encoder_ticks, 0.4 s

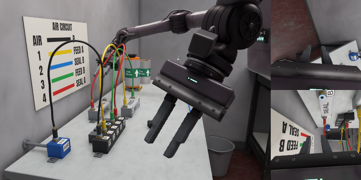R joints 87 59 -104 42 -47 64 28, 625 -456 172, 43 72 -55, -89 45 -11, 27. L joints 127 52 -128 132 -69 -21 -144, 469 232 191, 51 13 -85, 69 -65 32, 27. Torso joints 744. Base. Camera 532 527 356, -7 -96 -26, -100 8 -1
3038,2725,861,2526,1512,2778,2367,27,3497,2642,591,3554,1261,1814,404,27,744,0,0,2048

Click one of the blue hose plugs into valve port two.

3093,2863,870,2708,1525,2667,2223,27,3497,2642,591,3553,1261,1814,404,27,744,0,0,2048
